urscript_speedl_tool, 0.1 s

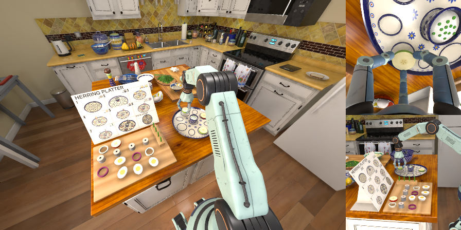R 96 562 645, 0 100 -1, -68 0 -74, 49, tips 0 -31 146, 28 16 146, -29 17 147. Base. Camera 616, 0 70 72, 100 0 0

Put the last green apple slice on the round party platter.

speedl(in_tool([0.000, 0.000, 0.000, 0.00, 0.00, 0.00]), a=5)
rq_move(193)
set_thumb([0.000, 0.000, 0.000])
set_index([-0.010, 0.015, -0.005])
set_middle([0.000, 0.000, 0.000])
set_base([0.000, 0.000, 0.00])
